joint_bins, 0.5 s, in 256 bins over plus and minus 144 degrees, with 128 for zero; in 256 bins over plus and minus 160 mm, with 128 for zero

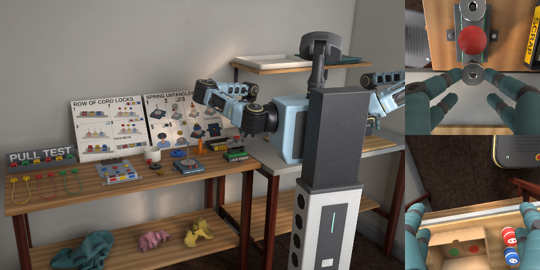R joints 42 136 -40 138 121 -74 -77, 259 -398 968, 0 0 -100, 0 100 0, 112, tips 19 -66 131, 19 66 131, -19 66 131, -19 -66 131. L joints 104 33 -104 99 -79 82 75, 468 100 903, 0 0 -100, 98 18 0, 22, tips 18 20 131, 19 -19 130, -19 -27 130, -19 27 130. Torso joints 618. Base. Camera -1243 782 1540, 91 -24 -33, -25 -97 1

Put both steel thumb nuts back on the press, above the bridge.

128 128 128 128 128 128 128 255 128 128 128 128 128 128 128 128 128 128 128 128 128 128 128 128 128 128 128 17 128 128 128 128 128 128 128 128 128 128 128 128 128 128 128 128
